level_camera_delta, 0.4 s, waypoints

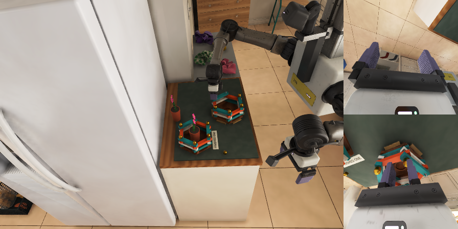R 115 903 995, 0 100 0, 22 0 97, 30. L 295 689 381, 0 100 0, -15 0 99, 94. Base. Camera 1036, -11 71 69, 99 15 0

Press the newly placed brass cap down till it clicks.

R499521495500500500500 L500500500 B500500500
